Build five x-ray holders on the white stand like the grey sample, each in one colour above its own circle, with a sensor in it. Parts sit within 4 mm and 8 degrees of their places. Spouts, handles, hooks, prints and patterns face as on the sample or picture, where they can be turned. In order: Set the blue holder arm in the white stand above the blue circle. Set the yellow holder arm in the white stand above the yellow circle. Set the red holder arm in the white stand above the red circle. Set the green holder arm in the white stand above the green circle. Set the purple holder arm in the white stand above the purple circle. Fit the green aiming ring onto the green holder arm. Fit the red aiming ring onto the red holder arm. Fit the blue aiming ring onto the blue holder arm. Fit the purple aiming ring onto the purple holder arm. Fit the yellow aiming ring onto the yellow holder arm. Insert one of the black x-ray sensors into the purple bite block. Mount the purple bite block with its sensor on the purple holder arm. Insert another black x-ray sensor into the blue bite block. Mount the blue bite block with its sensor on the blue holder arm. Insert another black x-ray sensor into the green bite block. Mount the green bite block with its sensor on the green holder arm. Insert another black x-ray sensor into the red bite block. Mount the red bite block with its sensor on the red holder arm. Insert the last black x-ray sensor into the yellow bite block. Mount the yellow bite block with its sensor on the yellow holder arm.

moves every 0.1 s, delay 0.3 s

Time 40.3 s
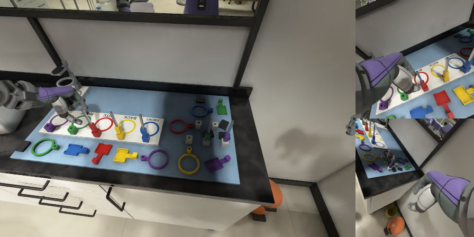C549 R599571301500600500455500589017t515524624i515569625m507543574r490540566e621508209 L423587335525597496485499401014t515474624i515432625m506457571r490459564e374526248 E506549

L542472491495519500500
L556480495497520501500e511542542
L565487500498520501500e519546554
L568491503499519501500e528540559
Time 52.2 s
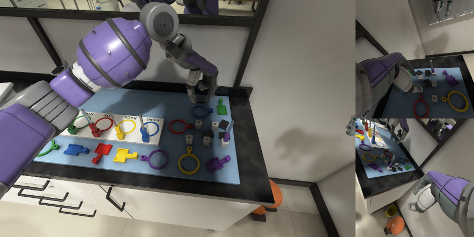C549 R599571301500600500455500589017t515524624i515569625m507543574r490540566e620508209 L522579338501598479404495473016t515475624i515431625m506456574r490459566e439557307 E506549

L523535484497518498500
L510525490499510499500
L501512496
L499504499
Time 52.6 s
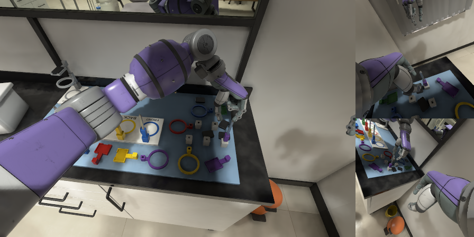C549 R599571301500600500455500589017t515524624i515569625m507543574r490540566e620508209 L538594331497597474400499509016t515474624i515431625m506456574r490459566e458561306 E506549

hold
L500500500
L500501500t500499500i500502500
L500506499
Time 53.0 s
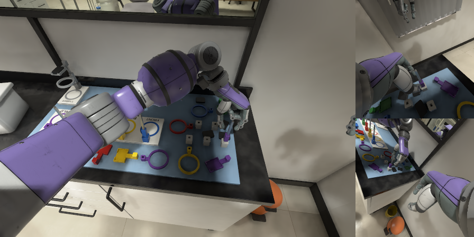C549 R599571301500600500455500589017t515524624i515569625m507543574r490540566e621508209 L539597330497597475401500512016t515475624i515431625m506456574r490459566e459562305 E506549

L500512498t500494499i500506499m500500498r500500499
L500518496499500499500t500501500i499500500m501500500r500500501
L499520495t500497499i500504499m500500499r501500500
L499517496t500501501i500500501m500500501r500500501
L499511497t500498501i500503501
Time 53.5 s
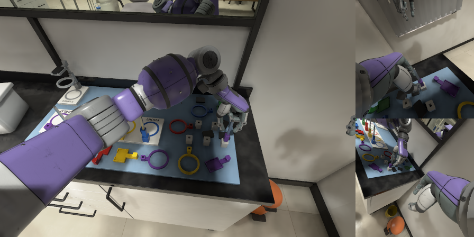C549 R599571301500600500455500589017t515524624i515569625m507543574r490540566e621508209 L539601329497597474401500512011t515471623i515435625m506456573r490459565e459564304 E506549

L500506498t500498501i500503501
Lt500496500i500506500
L500500500t500495500i501507500
Lt500495500i501507500
